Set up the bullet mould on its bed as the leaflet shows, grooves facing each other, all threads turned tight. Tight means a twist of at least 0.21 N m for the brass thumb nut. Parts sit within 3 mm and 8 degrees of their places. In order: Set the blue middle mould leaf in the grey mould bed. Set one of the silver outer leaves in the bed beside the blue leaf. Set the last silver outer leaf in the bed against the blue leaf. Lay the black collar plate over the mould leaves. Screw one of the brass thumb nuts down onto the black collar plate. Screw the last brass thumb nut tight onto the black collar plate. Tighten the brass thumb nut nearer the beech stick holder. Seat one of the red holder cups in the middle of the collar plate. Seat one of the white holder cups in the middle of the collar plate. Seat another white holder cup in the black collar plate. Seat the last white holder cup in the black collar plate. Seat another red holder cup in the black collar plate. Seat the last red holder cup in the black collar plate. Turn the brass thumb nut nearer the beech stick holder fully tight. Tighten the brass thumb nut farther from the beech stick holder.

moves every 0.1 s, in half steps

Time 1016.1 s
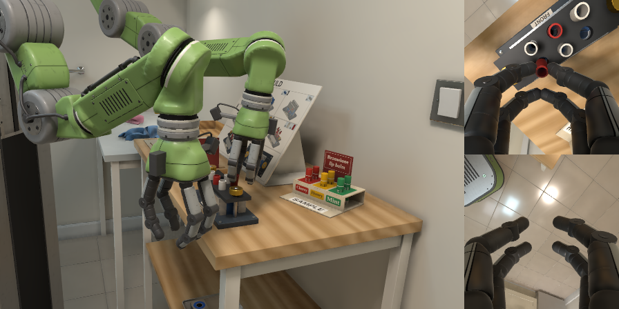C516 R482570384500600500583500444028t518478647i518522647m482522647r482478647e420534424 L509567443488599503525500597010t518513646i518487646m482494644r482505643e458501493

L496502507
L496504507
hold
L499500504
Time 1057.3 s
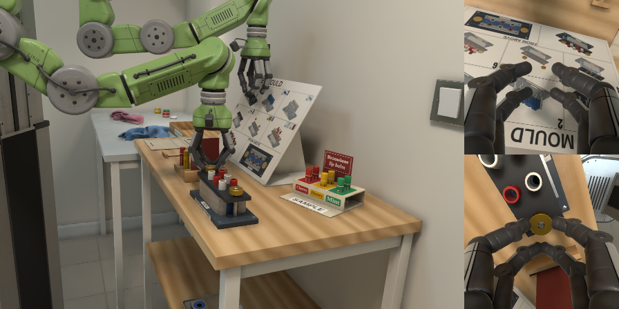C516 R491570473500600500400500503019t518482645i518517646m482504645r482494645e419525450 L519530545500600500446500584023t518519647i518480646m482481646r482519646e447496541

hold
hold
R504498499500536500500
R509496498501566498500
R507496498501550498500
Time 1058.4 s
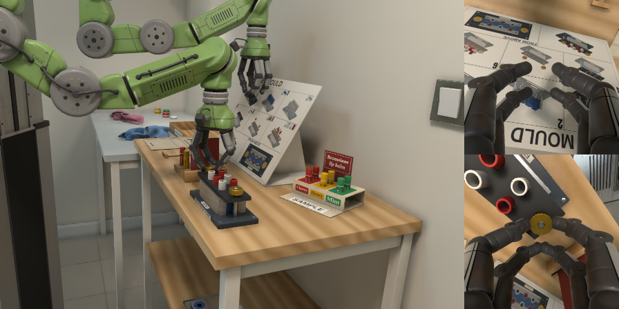C516 R492570473500600500407500536021t518481646i518518646m482505646r482494646e421526450 L519530545500600500446500584023t518519647i518480646m482481646r482519646e447496541

R498498499t500498500i500501500m500501500r500499500
Ri500501499m500501499r500499499
Rt500498499i500501499m500502499r500498499
Rt500491500i500508499m500513500r500487500
Rt500492501i500509500m500518501r500483501
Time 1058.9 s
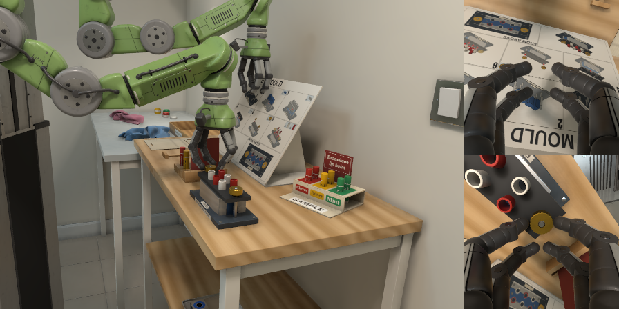C516 R492570473500600500407500536028t518477645i518522646m482509645r482489645e421526451 L519530545500600500446500584023t518519647i518480646m482481646r482519646e447496542

Ri500506500m500517501
Rt500500501i500500501
Rt500502500
hold
Rr500499500
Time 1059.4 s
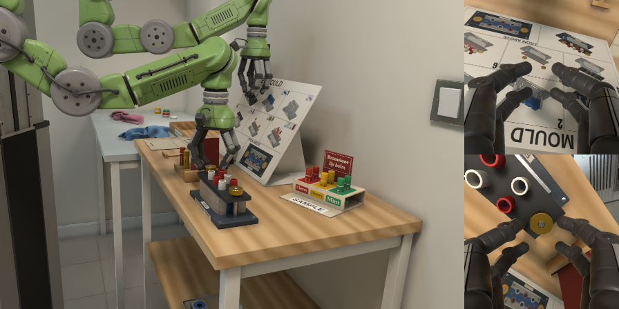C516 R492570473500600500407500535036t518474646i518526647m482526646r482474647e421526451 L519531545500600500446500584023t518519647i518480646m482481646r482519646e447496542

hold
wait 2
R492498500500460500500
R485498500500420500500
R482500499500404500500
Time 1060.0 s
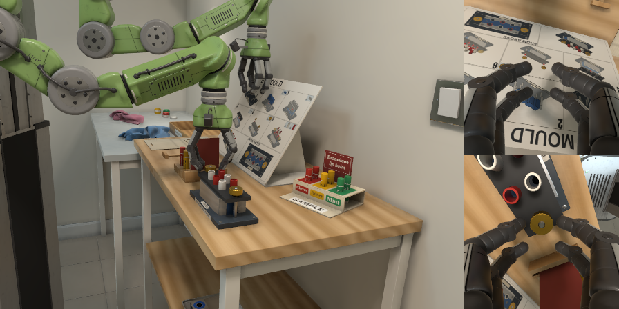C516 R491570473500600500400500498036t518474646i518526647m482526646r482474647e419525450 L519531545500600500446500584023t518519647i518480646m482481646r482519646e447496542

R481500495500402500500
R483498493500402500500
R486498492500410500500
R491500494500444500500
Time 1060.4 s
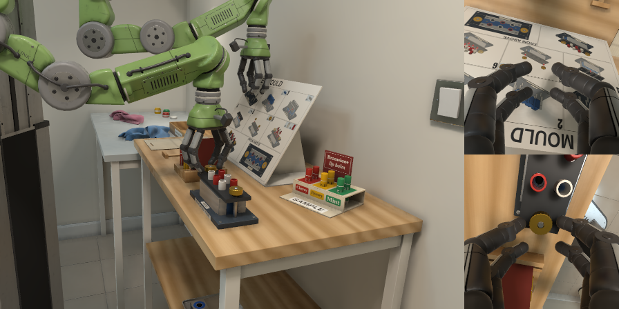C516 R488570472500600500423500436036t518474646i518526647m482526646r482474647e416523449 L519530545500600500446500584023t518519647i518480646m482481646r482519646e447496542

R495500497
hold
Re497488497
hold
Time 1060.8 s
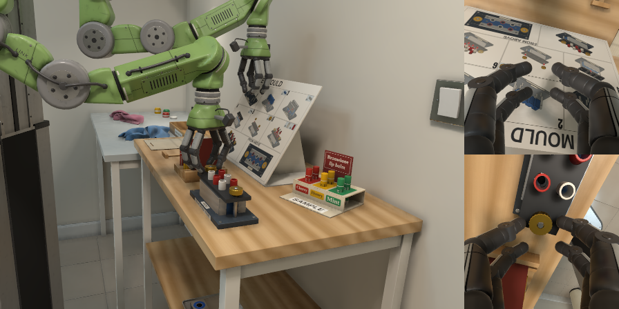C516 R488570472500600500425500434036t518474646i518526647m482526646r482474647e415522449 L519531545500600500446500584023t518519647i518480646m482481646r482519646e447496541

hold
Rt500502500i500497500m500498500r500503500
R500500500t500504500i500495500m500495500r500505500
Ri500495500
Rt500504500i500494500m500495500r500505500
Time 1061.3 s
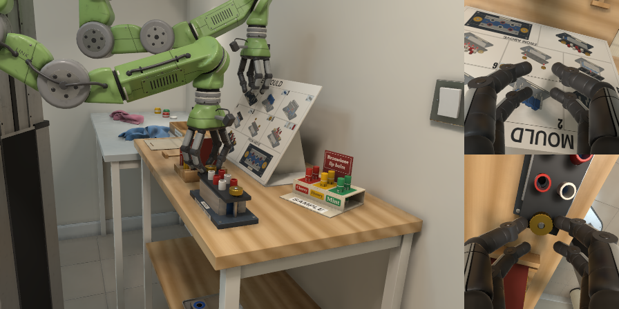C516 R488570472500600500425500434030t518476646i518523647m482523646r482477647e416522449 L519530545500600500446500584023t518519647i518480646m482481646r482519646e447496541

Rt500504500i500494500m500495500r500505500
Ri500499500m500495500r500505500
Rt500504500m500495500r500505500
Rt500499500m500495500r500505500
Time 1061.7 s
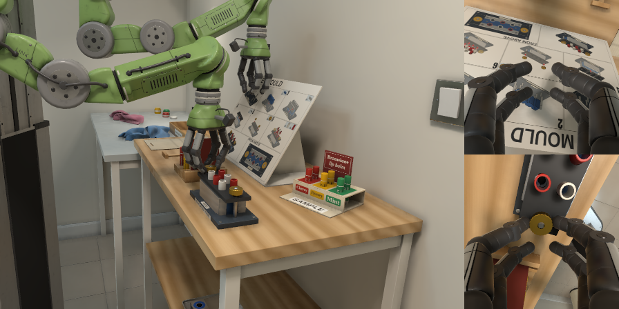C516 R488570472500600500425500434025t518480646i518521647m482517646r482483647e416522449 L519530545500600500446500584023t518519647i518480646m482481646r482519646e447496541

Rm500495500r500505500
Rm500495500r500505500
Rm500495500r500505500
Rm500495500r500505500
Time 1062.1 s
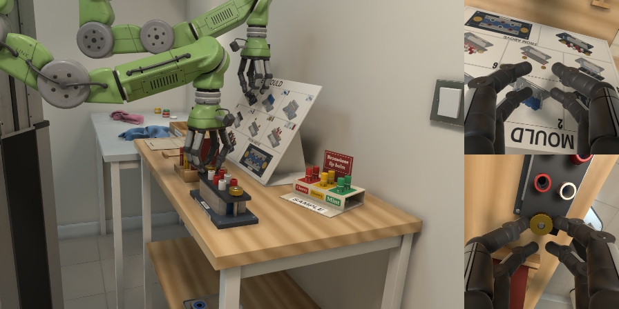C516 R488570472500600500425500434026t518479646i518521647m482512647r482488647e416522449 L519530545500600500446500584023t518519647i518480646m482481646r482519646e447496541

Rm500495500r500505500
R498498499m500495500r500505500
Ri500498499m500499499r500501499
Rt500511497i500483494m500486493r500514493
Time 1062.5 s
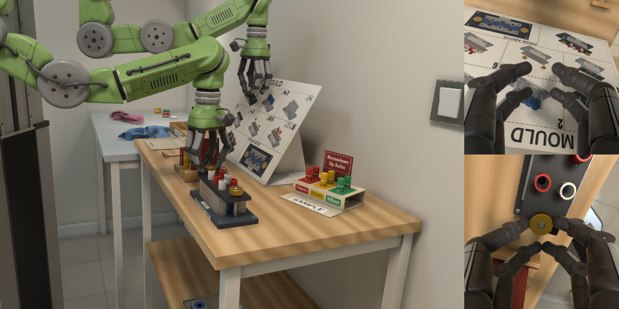C516 R488570472500600500425500434026t518479646i518521647m482507647r482493647e416522449 L519530545500600500446500584023t518519647i518480646m482481646r482519646e447496541

Rt500521491i500469485m500473483r500527482
Rt500523490i500465482m500470480r500531480
Rt500523489i500465481m500469479r500531479
Rt500525487i500462478m500467476r500533476
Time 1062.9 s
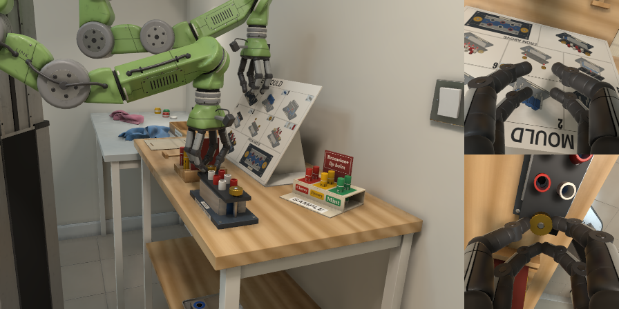C516 R488570472500600500425500434020t518482646i518518646m482505645r482495645e416522449 L519530545500600500446500584023t518519647i518480646m482481646r482519646e447496541

Rm500467477
R498498499501502498500i500463479
R499498502501520498500t500524488r500533477
R503496503500540500500
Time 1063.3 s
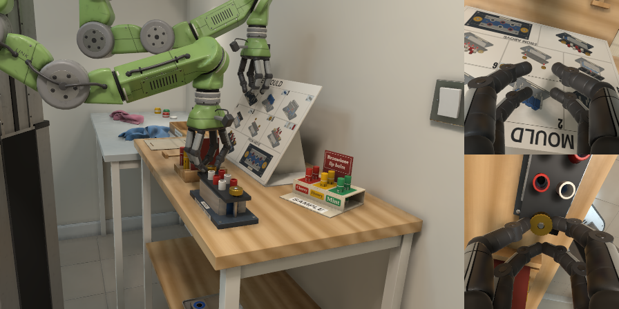C516 R488570472500600500423500436020t518482645i518518646m482505645r482495645e415522449 L519530545500600500446500584023t518519647i518480646m482481646r482519646e447496542

R505496503500550500500
R505498503500550500500
R505498503501550498500
R505496503501548498500
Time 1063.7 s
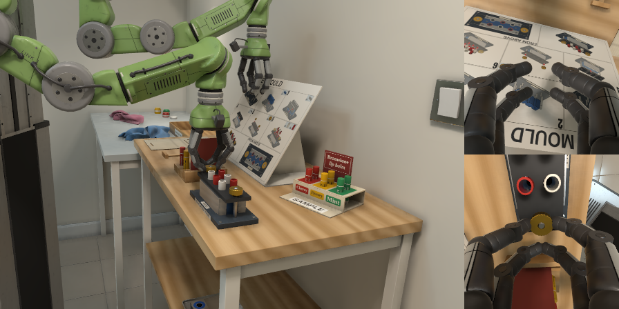C516 R489570473500600500404500471019t517482645i518518646m482505645r482495645e417524450 L519530545500600500446500584023t518519647i518480646m482481646r482519646e447496541

R502498501500530500500
R500498500500512500500
hold
hold
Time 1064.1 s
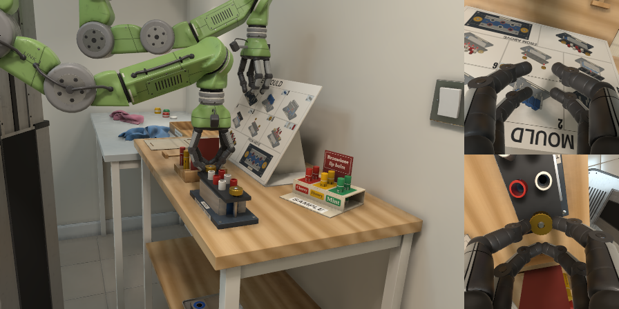C516 R490570473500600500401500484020t516482645i518518646m482505645r482495645e418524450 L519530545500600500446500584023t518519647i518480646m482481646r482519646e447496541

R502498501500520500500
R504498499500534500500
R502498499500526500500
R501498496t503524488i499462478
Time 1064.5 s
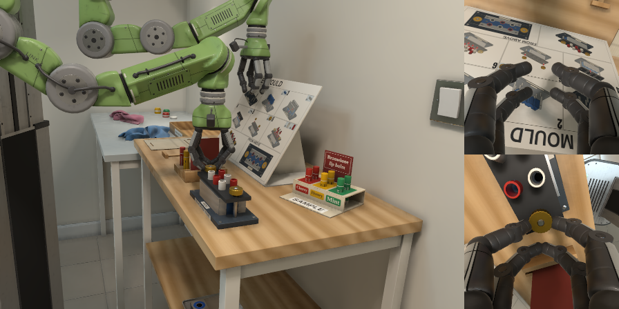C516 R490570474500600500400500499019t517482645i518517646m482505645r482495645e419524450 L519531545500600500446500584023t518519647i518480646m482481646r482519646e447496542

Ri499463479
R500498492501502498500i498464479
Ri498464479
Ri498464479
